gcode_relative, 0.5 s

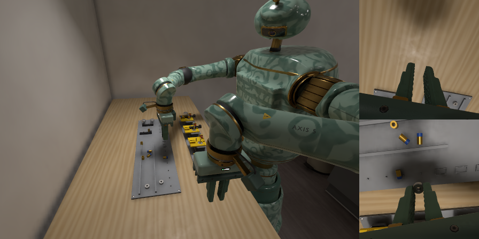R 520 3 89, 1 1 -100, 12 -99 -1, 15. L 430 366 146, 0 0 -100, 100 0 0, 16. Base. Camera 567 620 495, -16 -87 -47, -99 17 1

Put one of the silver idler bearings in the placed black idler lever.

T1 G91 G1 X-106.2 Y-77.1 Z1.7 A-0.3 B0.1 C25.2 S7.2
